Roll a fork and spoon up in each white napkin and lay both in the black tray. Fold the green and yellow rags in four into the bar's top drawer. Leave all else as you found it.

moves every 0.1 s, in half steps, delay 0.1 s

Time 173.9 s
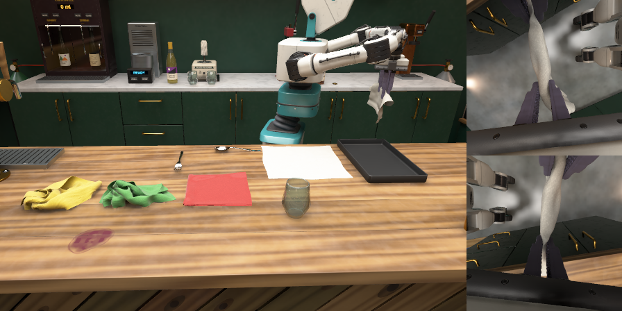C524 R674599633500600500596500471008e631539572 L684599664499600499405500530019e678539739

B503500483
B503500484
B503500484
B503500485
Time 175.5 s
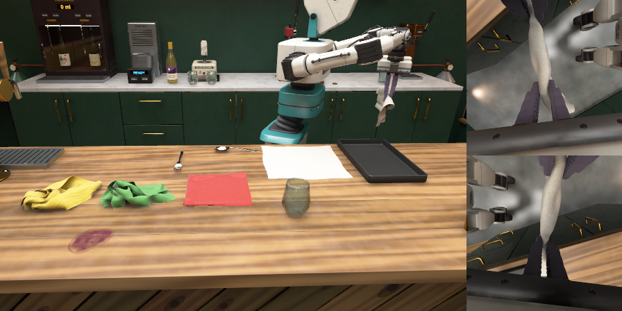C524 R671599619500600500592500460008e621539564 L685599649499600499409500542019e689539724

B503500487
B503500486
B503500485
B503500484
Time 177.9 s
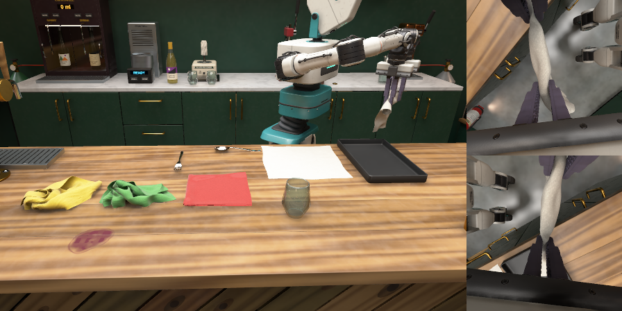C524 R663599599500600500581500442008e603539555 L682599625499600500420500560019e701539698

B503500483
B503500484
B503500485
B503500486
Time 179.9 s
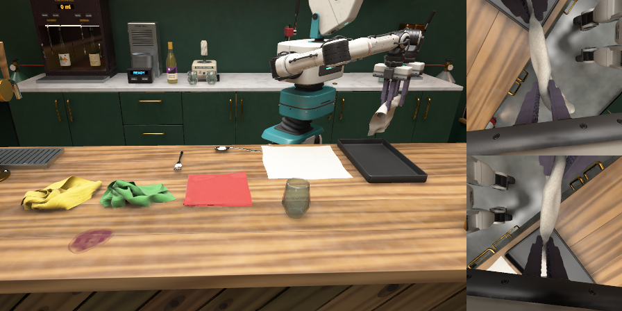C524 R655599586500600500573500431008e589539551 L678599609499600500429500570019e707539679

R500500500500500500500 L500500500500500500500
hold
hold
hold
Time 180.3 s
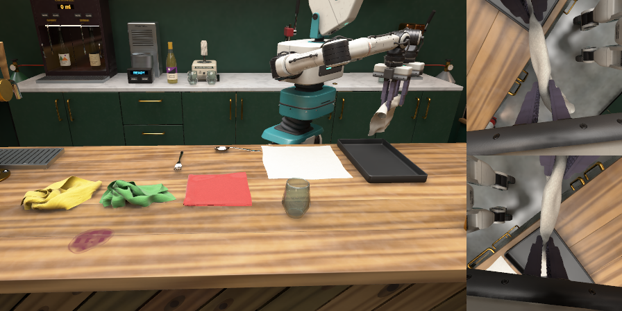C524 R655599586500600500573500432008e589539551 L678599609499600500429500570019e707539679

hold
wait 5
R500500500500500500500
hold
hold
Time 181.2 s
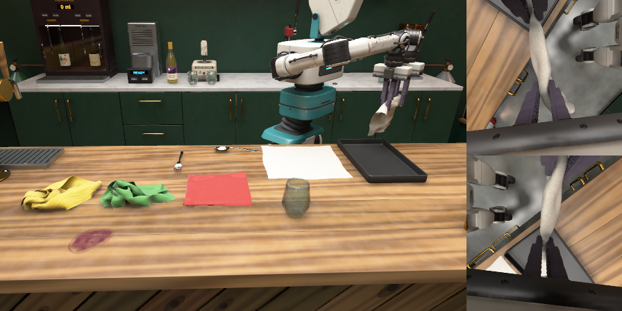C524 R655599586500600500573500432008e589539551 L678599609499600500429500570019e707539679

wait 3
E510500
E530500
E547500
E548500
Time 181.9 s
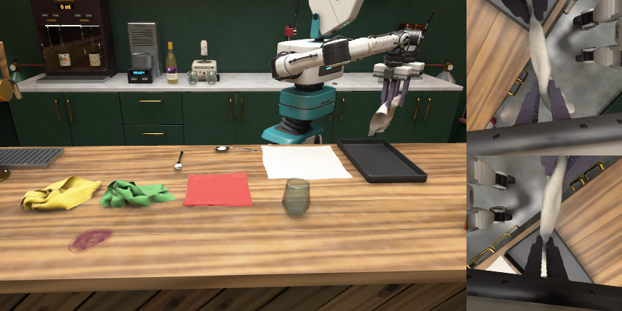C524 R655599586500600500573500432008e589539551 L678599609499600500429500570019e707539679

hold
hold
hold
hold
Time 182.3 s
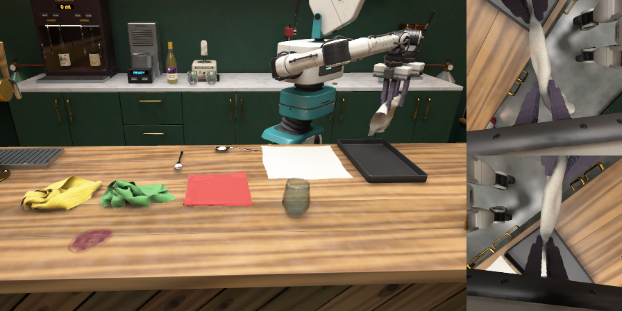C524 R655599586500600500573500432008e589539551 L678599609499600500429500570019e707539679

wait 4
B500500498
B500500496
B500500493
B500500491
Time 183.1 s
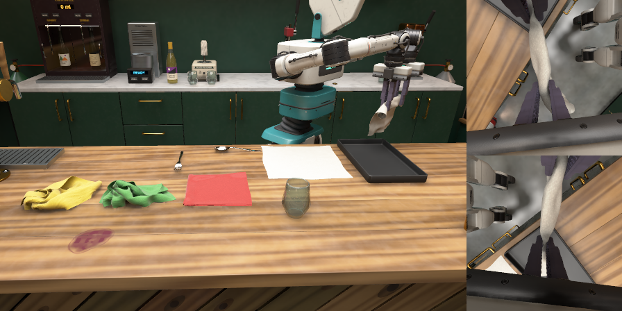C524 R655599586500600500573500432008e589539551 L678599609499600500429500571019e707539678

B500500489
B500500487
B500500486
B500500485
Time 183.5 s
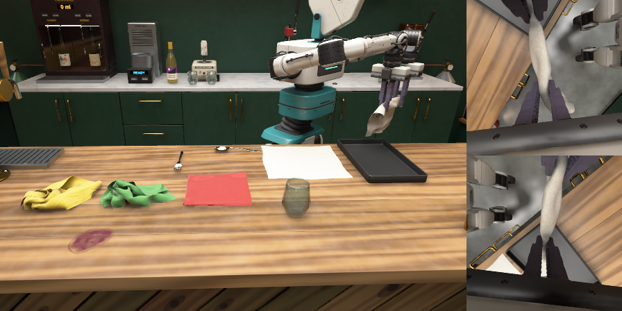C524 R652599584500600500571500429008e585539551 L676599606499600500432500573019e708539674

B500500484
B500500484
B500500484
B500500484
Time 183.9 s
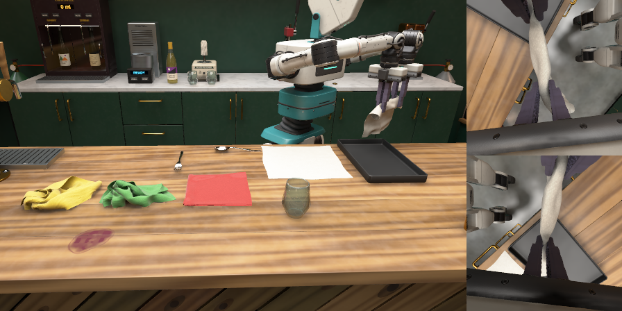C524 R648599580500600500567500426008e579539551 L673599601499600500435500576019e708539668

B500500484
B500500486
B500500487
B500500489
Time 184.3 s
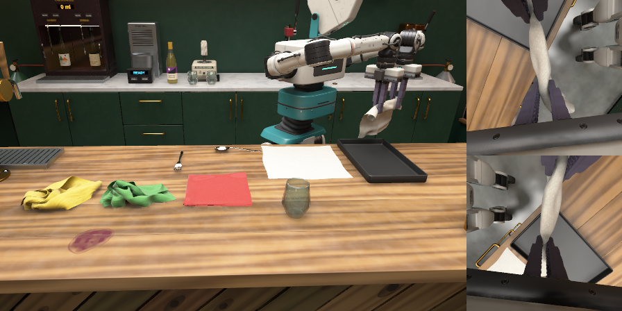C524 R644599578500600500564500423008e573539552 L669599597499600500439500579019e708539662

B500500491
B500500493
B500500495
hold
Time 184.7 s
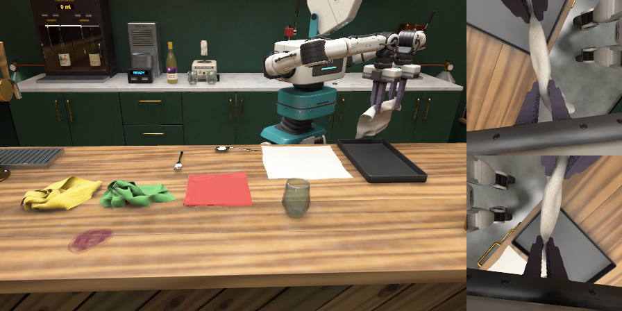C524 R641599576500600500561500421008e570539552 L667599595499600500441500581019e707539658

B500500499
B500500497
B500500495
B500500492
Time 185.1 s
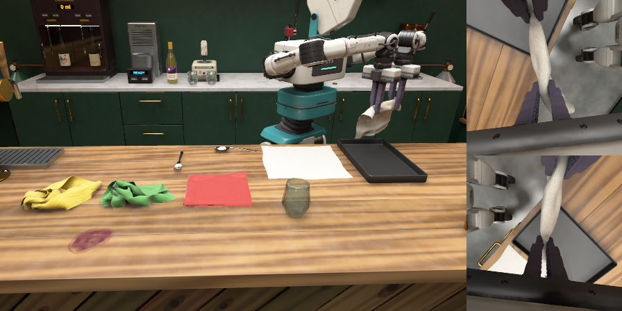C524 R640599576500600500561500421008e569539552 L667599594499600500442500581019e707539657

B500500490
B500500488
B500500487
B500500485
